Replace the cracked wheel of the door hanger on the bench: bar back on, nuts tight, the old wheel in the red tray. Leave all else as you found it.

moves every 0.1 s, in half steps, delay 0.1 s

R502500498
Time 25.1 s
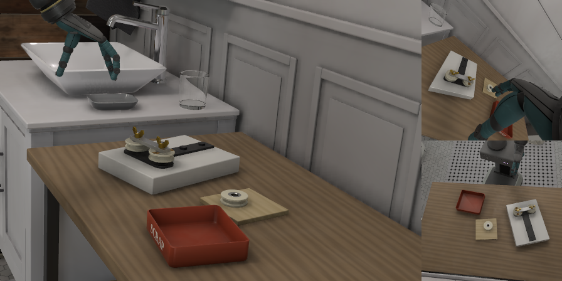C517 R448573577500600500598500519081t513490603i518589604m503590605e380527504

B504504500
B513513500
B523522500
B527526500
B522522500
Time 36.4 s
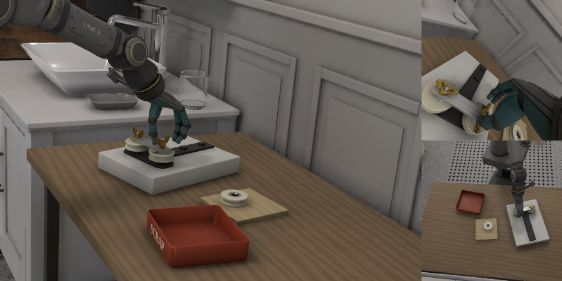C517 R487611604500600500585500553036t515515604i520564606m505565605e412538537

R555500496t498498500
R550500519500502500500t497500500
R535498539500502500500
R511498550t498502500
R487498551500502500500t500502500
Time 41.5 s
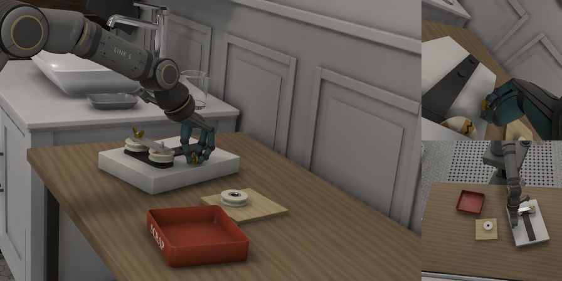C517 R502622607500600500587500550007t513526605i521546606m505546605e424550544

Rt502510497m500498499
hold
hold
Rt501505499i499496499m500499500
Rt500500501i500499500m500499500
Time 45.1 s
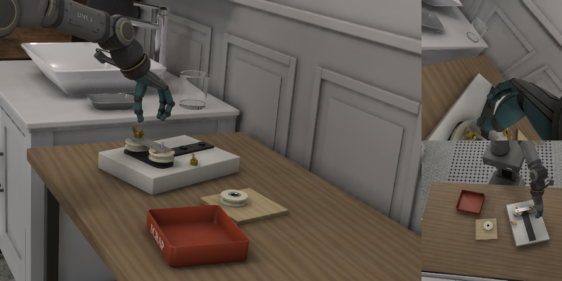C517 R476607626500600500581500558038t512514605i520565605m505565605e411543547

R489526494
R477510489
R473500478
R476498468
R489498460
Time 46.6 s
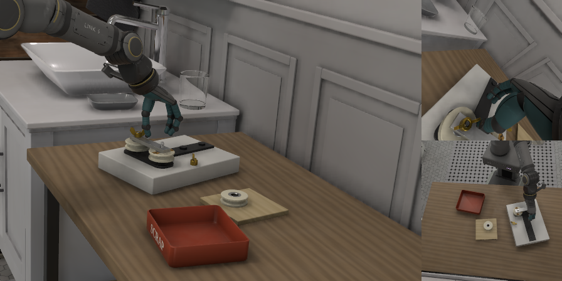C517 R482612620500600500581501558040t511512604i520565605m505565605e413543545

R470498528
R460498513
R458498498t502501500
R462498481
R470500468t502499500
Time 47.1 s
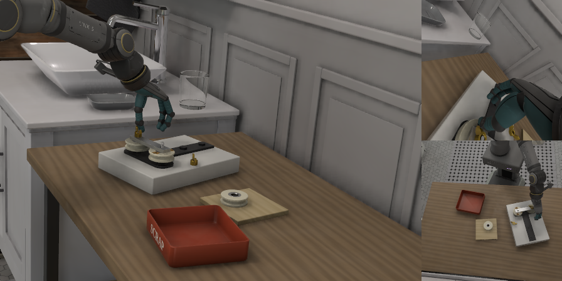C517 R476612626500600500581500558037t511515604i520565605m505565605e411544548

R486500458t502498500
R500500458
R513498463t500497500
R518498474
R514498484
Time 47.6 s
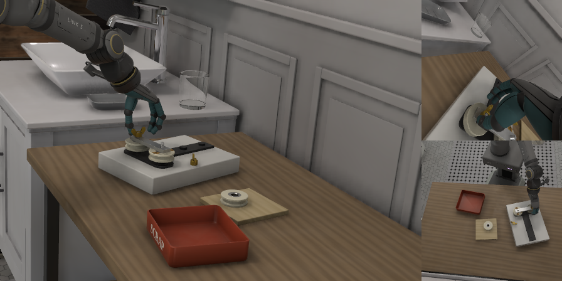C517 R472612619500600500581500558037t515515604i520565605m505565605e408539543

Rt497498500
hold
hold
R519498497t497501500
R535498497
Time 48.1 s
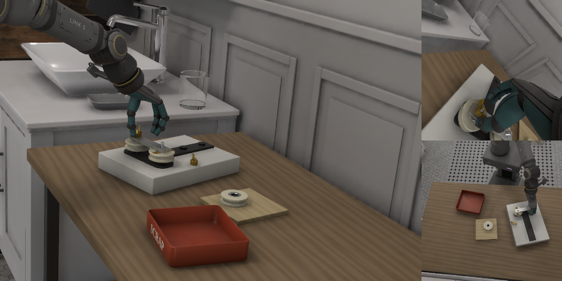C517 R474612617500600500581500558040t514512604i520565605m505565605e408539542

R545500508
R541500522500502500500t498503500
R525500540
R506498547t500504500
R482498544
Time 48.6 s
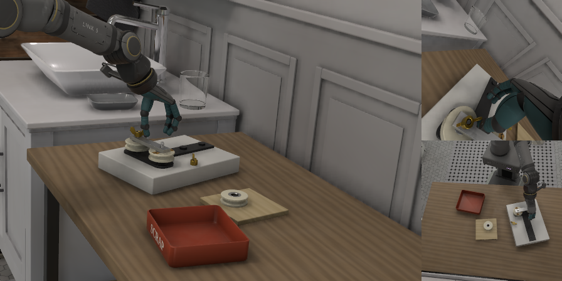C517 R481612620500600499582501558040t511513604i520565605m505565605e413543545

R463498531502502498500
R453498507t502502500
R450498485
R463498462500502500500t503500500
R481498449t503498501
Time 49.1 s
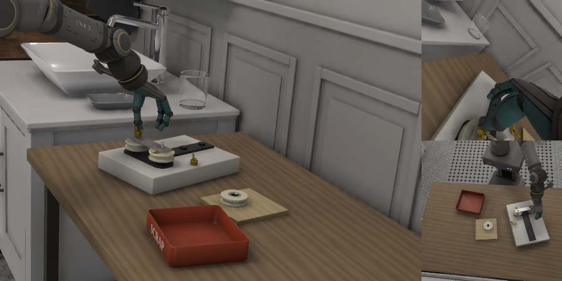C517 R474612626500600500582499557035t511517604i520565605m505565605e409543547

R507498447t502497501
R529498452500502502500t501496500
R547500470t499497500
R554500491500502500500t498498500
R550500519500502500500t497500500
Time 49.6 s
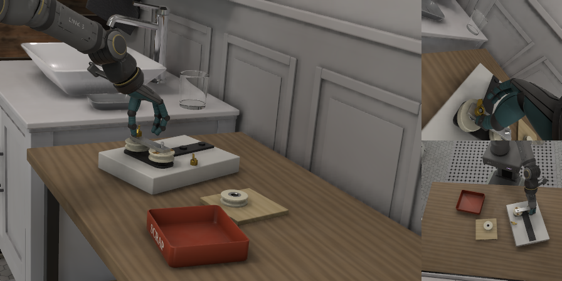C517 R475611616500600500583500556039t515513605i520565605m505565605e408539542

R537498538
R513498548500502500500
R489498549t499502499
R464498537
R453498522500502500500t501502499
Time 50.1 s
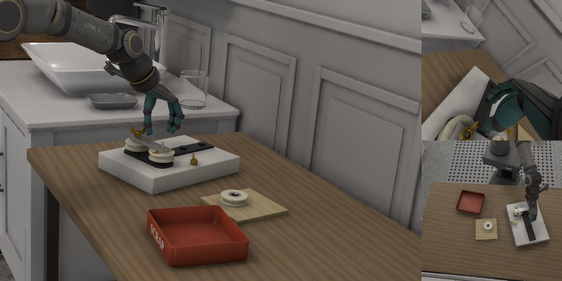C517 R482611622500600500584500555040t511513605i520565605m505565605e413545548

R448498495t502501500
R455498474500502500500
R472500454500502500500t503499501
R494498445t502498501
R519498448500502500500
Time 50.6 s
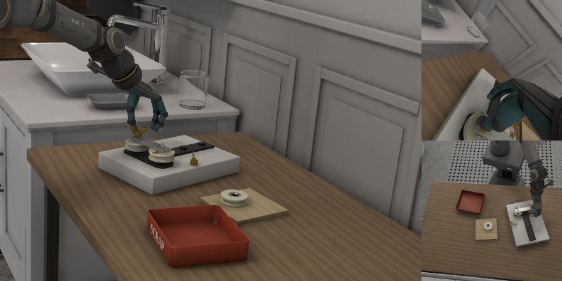C517 R472611623500600500584500554036t513516604i520565605m505565605e407541546

R540498459500502500500t499498500
R553500483500502500500t498498500
R554500506
R542500530500502500500t498500500
R526498546t498502500
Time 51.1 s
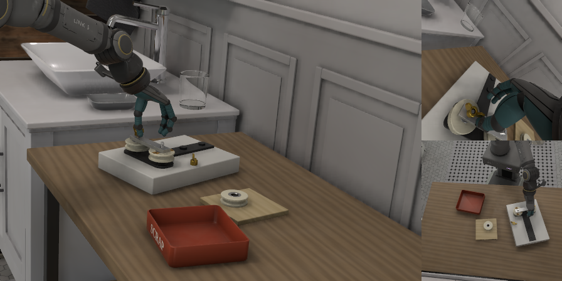C517 R479611616500600500585500553040t514512605i520565605m505565605e410540544

R499498550
R478498545500502500500
R458498528
R448498509t502501499
R452498481
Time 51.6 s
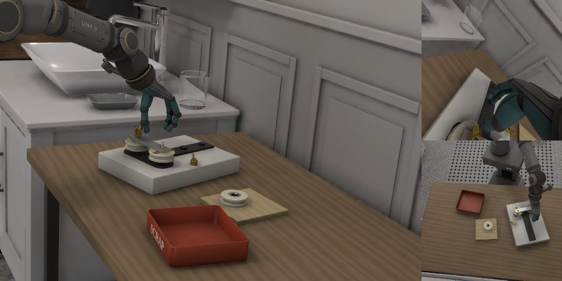C517 R479611626500600500586501552038t511514605i520565605m505565605e411545550

R465498461500502500500t501500500
R487498448
R507498449500502500500
R522498461500502500500
R523498477
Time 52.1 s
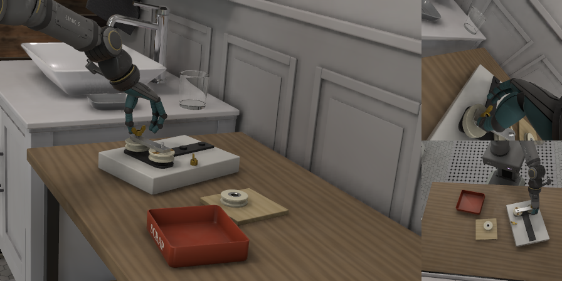C517 R473611619500600500586500551038t512514604i520565605m505565605e406539544

R507500493
R487500504
R475502505
R475500503
R484500500
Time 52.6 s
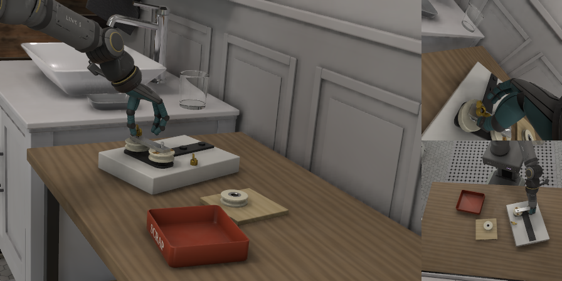C517 R473611617500600500587500550038t512514605i520565605m505565605e406539544

hold
hold
hold
Rt500503500i500498500m501498500
Rt500505500i500496500m501496500
Ri500496500
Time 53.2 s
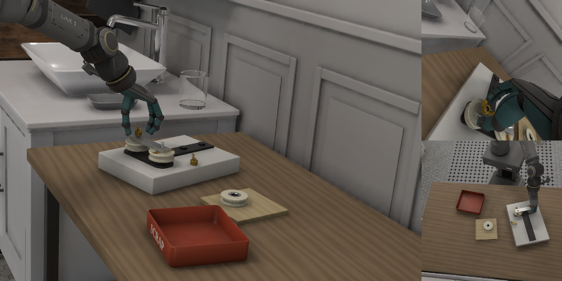C517 R471611617500600500587500550036t512515605i520564605m505564605e404538543

Rt500505500i500495500m500496500
Rt500505500i500496500m500496500
Ri500496500m500496500
Rt500505500i500496500m500496500
Rt500505500i500496500m500496500
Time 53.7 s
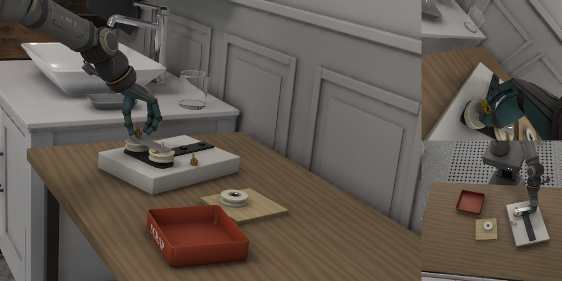C517 R471611617500600500587500550023t513522605i520557605m506558605e404538543

Ri500496500m500496500
Rt500505500i500496500m500496500
Rt500500499i500496500m500496500
Ri500496500m500496500
Ri500495500m500496500
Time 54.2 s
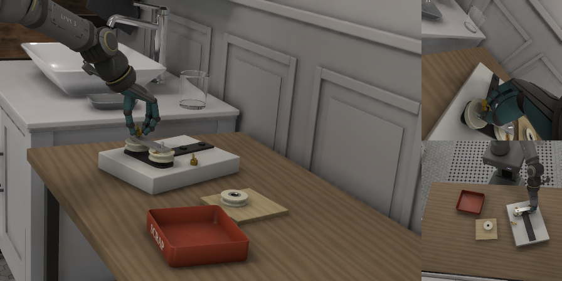C517 R471611617500600500587500550014t513525605i520551605m506552605e404538543

Ri500495500m500496500
Rt500499500i500495500m500496500
Ri500500499m500495501
Ri500501499m500495500
Rt501502500i499497499m500499499
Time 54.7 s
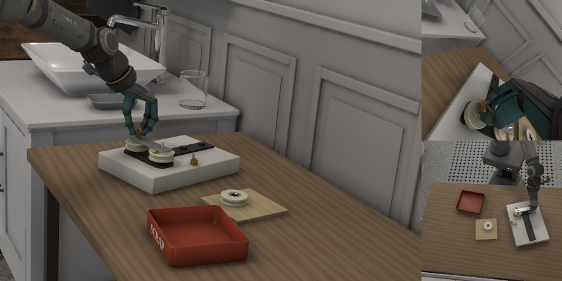C517 R471611617500600500587500550011t512523604i520548605m506546606e404538543

Rt501507499i499495499m499498498
Ri499494499
R500496498t500507498m499497498
R502482498t500507498
R510470497t501508498i499494498m500496498
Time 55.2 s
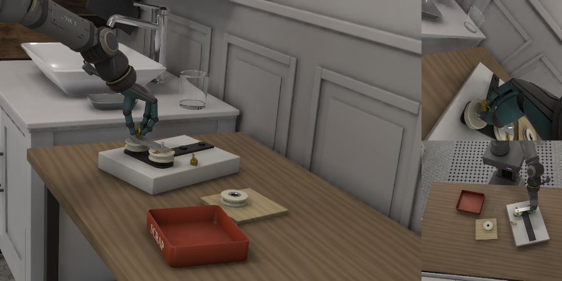C517 R471611617500600500587500550008t513525604i520546605m505546605e404538543

R540474500
R574490502
R604514505
R619528504
R621538503
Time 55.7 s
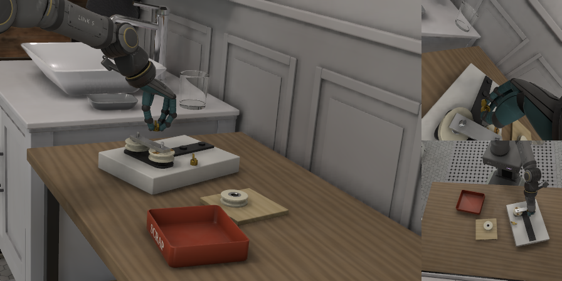C517 R483609618500600499587501550008t513525604i521546605m505545605e410542545

R617542502t501510497i498494498
R597546501t501512497i498493498
R571548500m500496499
R538542499i498492497
R516534498t501509497i498493497
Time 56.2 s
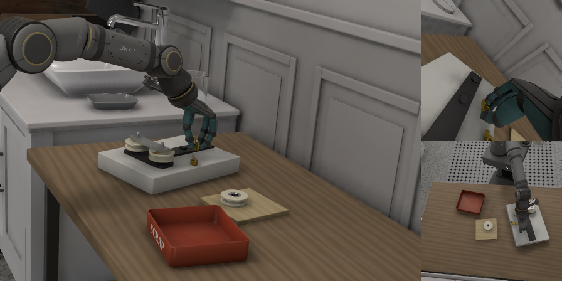C517 R504619619499600499587501550007t512526604i521546606m505546605e426557550

R504520499t501507498m500497498
Ri498494498
hold
Rt501509498m499498499
hold
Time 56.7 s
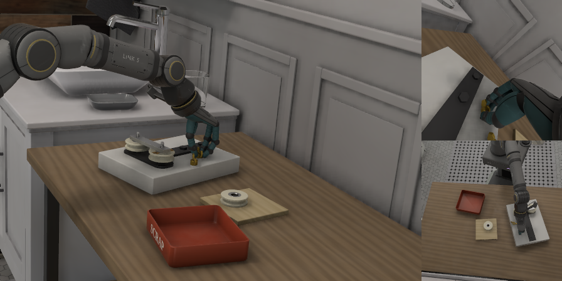C517 R505622619500600500587500550008t512525604i520545606m506545605e427560551

Rt501506499i499496499m500498500
R500500498t500502500i500498500m500499500
Rt500499500i500501500m501500500
Rt500499500m500501500
Rt500498499i500503499m500502499
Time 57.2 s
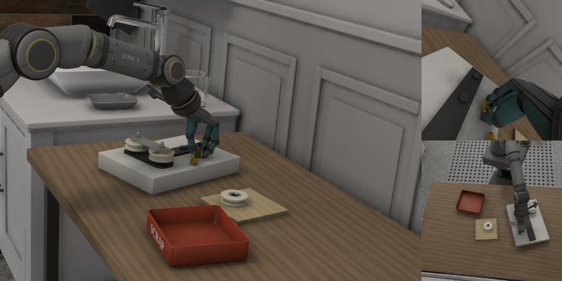C517 R505622619500600500587500550010t512523605i520546606m506546605e427560551

Rt500498500i500503500m500503500
Rt501495500i500508500m500508500
Rt501490500i500518499m500515500
Rt501492500i500521499
Rt500496500i499518498
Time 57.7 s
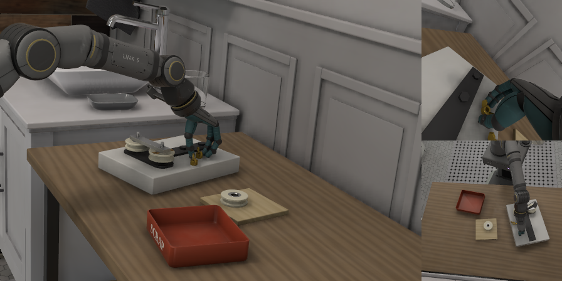C517 R505622619500600500587500550028t512516604i520557605m506557605e427560551

Rt500501500i499504500
Ri500497501
R500496498i500494501
R500480498t500505500i500500501m500499500
R498464498t501509499i500499500m500496499
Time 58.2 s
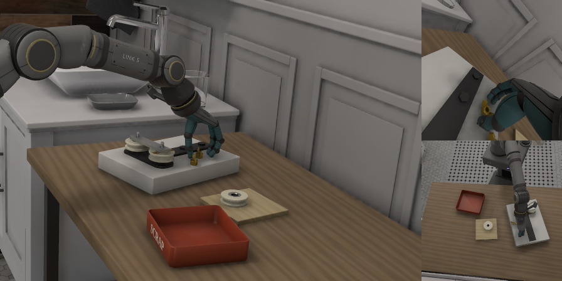C517 R505622619500600500587500550035t513516604i520564605m506562605e427560551

R485448494500494500500t500499500i500498500m500501500
R467442487502488500500t500497500
R435444475500482500500
R408452467500480500500
R390460462500480500500
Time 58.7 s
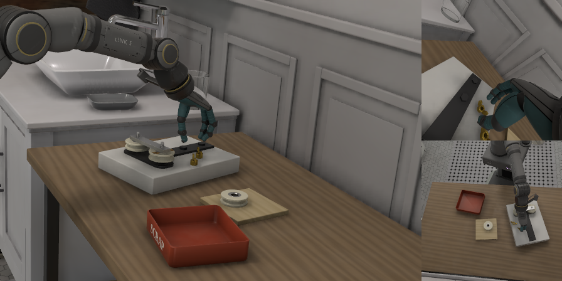C517 R499612617500600500583500556033t513517604i520562605m506563605e424553547

R390468462500478500500
R410476467500478502500
R435482475500478502500
R463490487
R483494494
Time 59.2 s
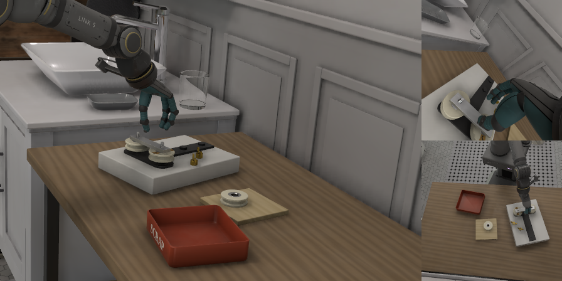C517 R479606610500600500573499568034t513516604i520562605m506563605e411537536

hold
hold
hold
R502514498
R502528498
R502540498
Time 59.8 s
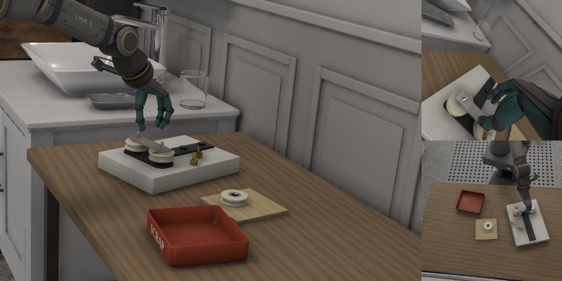C517 R478606610500600500572500569034t513516604i520562605m506563605e410536534

R500542498
R500538498
R500530498
hold
R500506498
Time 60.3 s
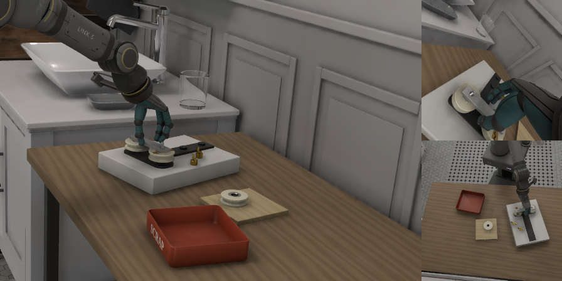C517 R478614610500600500572500569034t513516604i520562605m506563605e412538536

hold
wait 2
Rt500502500i500498500m500498500
Rt500504500i500496500m500496500
Rt500504500i500496500
Rt500504500i500496500m500496500
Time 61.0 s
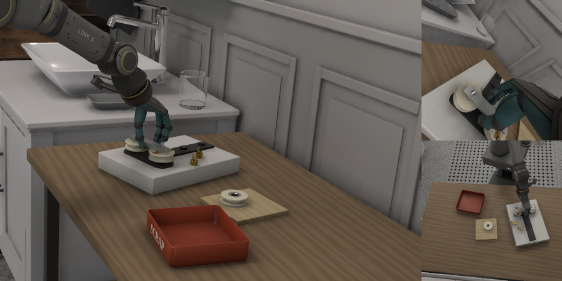C517 R478615610500600500572500569031t513518604i520561605m506561605e412538536

Rt500504500i500496500m500496500
Ri500496500m500496500
Rt500503500i500496500m500496500
Rt500504500i500496500m500496500
Ri500495500m500496500
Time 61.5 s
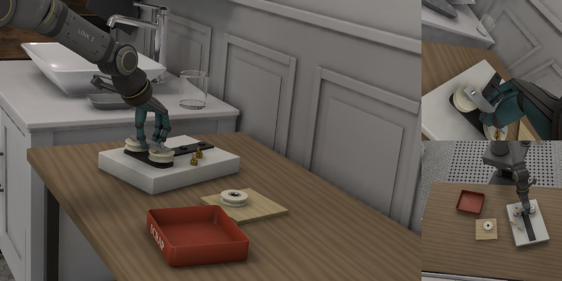C517 R478615610500600500572500569019t513523604i520554605m506555605e412538536

Rt499500500i500499500m500500501
Rt500506498i500498499m500498499
Rt501513496i499495498m499496498
R502498498t502517495i499493498m499493497
R502484498
R502470498i499491497m500492497
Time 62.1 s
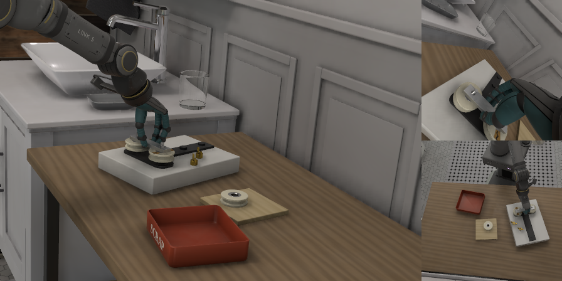C517 R478615610500600500572500569016t513525604i520553605m505554605e412538536

R500456500
R501454504498500498500m500493497
R510472530496500497500
R520496557495500495500
R529526585495500495500
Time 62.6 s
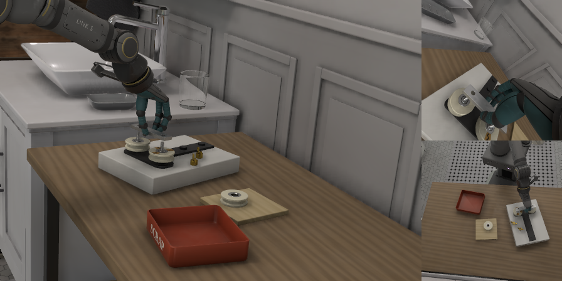C517 R478608611501600499572500569016t513525604i520553605m505553605e411537536

R531544595495500493500
R527556583495500493500
R520558559
R512550532
R506536513500500498500
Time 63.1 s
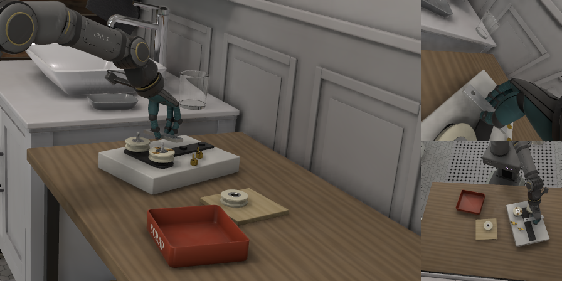C517 R484616627504600495572500569016t513525604i520553605m505553605e418550551

R502520502
hold
R500502498
hold
hold
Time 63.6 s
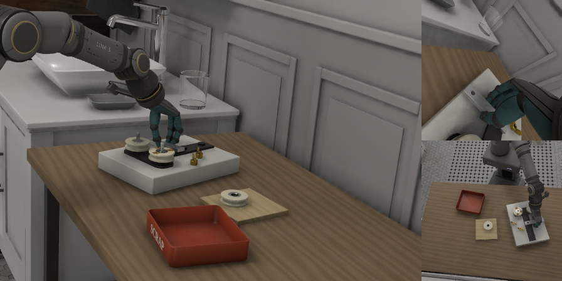C517 R485622630505600495572500569016t513525604i520553605m505553605e419553553

Rt501508498i499496499m500496499
Rt500501500i500500501m500500501
Rt500499500i500501500m500501500
Rt500499500i500501500m500502500
Rt500498499i500502499m500502499
Rt500498500i500503500m500503500
Rt500492500i500508500m500508500
Rt500494500
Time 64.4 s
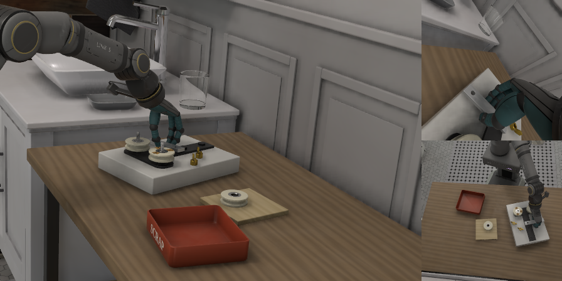C517 R485622630505600495572500569021t513522604i520555605m506556605e419553553

Ri500506500
hold
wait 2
R500490498
R500474498
R500456484502500502500
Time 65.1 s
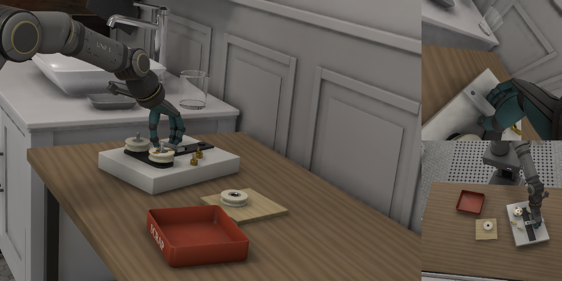C517 R485622630505600495572500569035t513516604i520563605m506563605e419553553

R501442462
R503440434503500505500
R503446409503500505500
R502458397505500505500
R501470395505500505500
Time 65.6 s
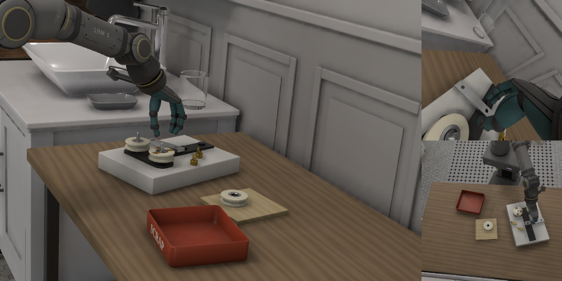C517 R485612621503600496572500569035t513516604i520563605m506563605e417545545

R501480409
R502488428503500505500
R503494452
hold
hold
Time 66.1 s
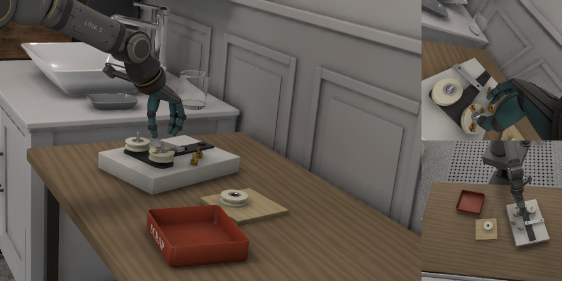C517 R485607604501600500572499569035t513516604i520563605m506563605e413537532

hold
hold
R500514498t500494500i500505500m500506500
R500532498t500488500i500511500m500511500
R500548498t500485500i500515500m500515500
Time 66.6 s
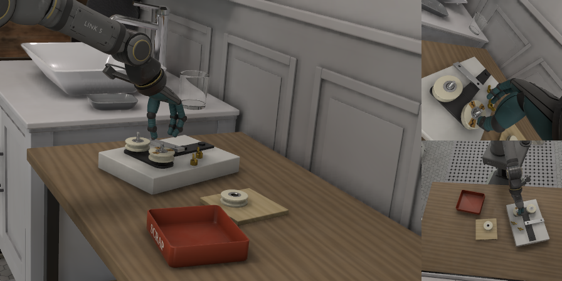C517 R485608603500600500572500569040t513513604i520566605m506566605e413536532

R500552500
R500546498
R500536498
R500522498
hold
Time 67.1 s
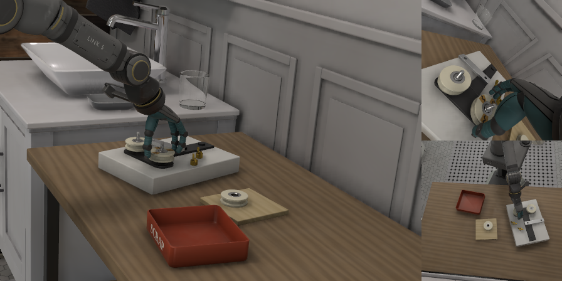C517 R485617603500600500572500569066t513500604i520579605m506579605e416538533

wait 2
Rt500505500i500498500m500497500
Rt500507500i500495500m500495500
Rt500507500
Rt500506500i500495500m500495500
Rt500506500i500495500m500495500
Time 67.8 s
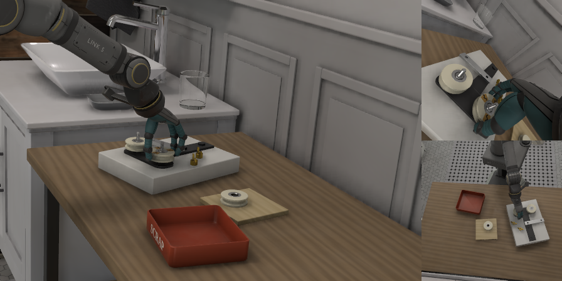C517 R485619603500600500572500569058t513505604i520576605m506576605e416539534

Rt500501500i500495500m500495500
Ri500495500m500495500
Ri500495500m500495500
Rt500505500i500499500m500499500
Rt500513500i499497500m500497499
Rt501520499i499495500m500495499
Rt501519498i499493499m500493498
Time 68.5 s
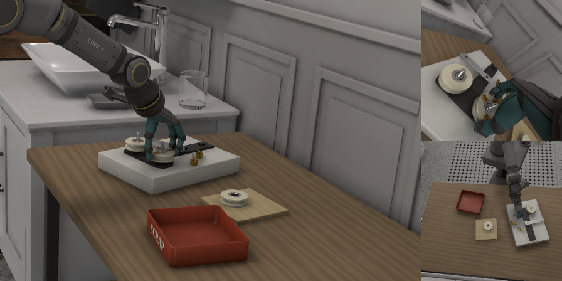C517 R485619603500600500572500569049t513508604i520569606m506569605e416539534

R500496498i499491499m499492498
R502482500
R502464498
R502446498m500492499
R503440496
